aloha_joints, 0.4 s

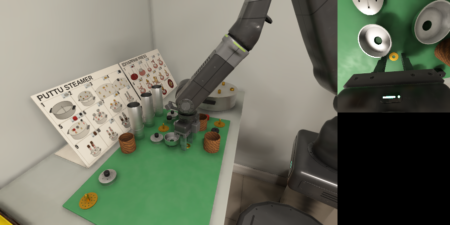R joints -27 50 93 0 37 25, 514 159 20, 0 0 -100, 3 -100 0, 42. Torso joints 457. Base. Camera 254 604 468, 53 -68 -50, -80 -59 -4
[-0.474, 0.875, 1.618, -0.004, 0.649, 0.442, 0.38, 0.457, 0.000, 0.000, 0.000]

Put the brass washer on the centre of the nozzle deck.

[-0.474, 0.877, 1.617, -0.005, 0.650, 0.444, 0.00, 0.457, 0.000, 0.000, 0.000]
